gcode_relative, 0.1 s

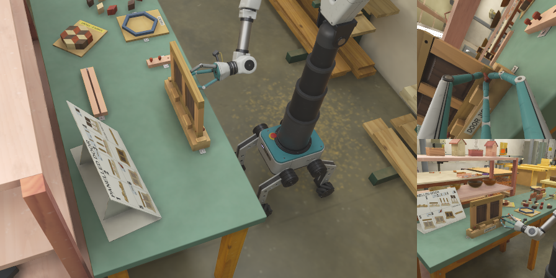R 556 -163 66, 100 0 0, 0 0 -100, 14, tips 0 -17 200, 10 5 199, -11 5 200. Base. Camera 1004 1026 1374, -26 -53 -80, -93 37 6

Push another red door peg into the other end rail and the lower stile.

G91 G1 X-0.7 Y-0.2 Z1.2 A0.0 B0.0 C0.0 S0.0
